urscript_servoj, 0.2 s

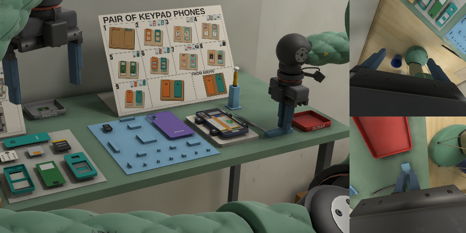R joints 130 83 -123 142 -81 91 -9, 457 -370 25, -1 0 -100, -92 39 1, 12. L joints 119 65 -83 120 -61 112 -118, 550 327 302, 0 0 -100, 0 -100 0, 110. Torso joints 489. Camera -111 798 604, 58 -71 -41, -77 -64 3
servoj([2.2760, 1.4463, -2.1459, 2.4857, -1.4199, 1.5817, -0.1529]) # right
rq_move(227) # right
servoj([2.0834, 1.1264, -1.4418, 2.0923, -1.0597, 1.9520, -2.0600]) # left
rq_move(0) # left
set_torso([0.489])

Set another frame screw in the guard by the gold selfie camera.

servoj([2.2728, 1.4478, -2.1469, 2.4856, -1.4244, 1.5801, -0.1545]) # right
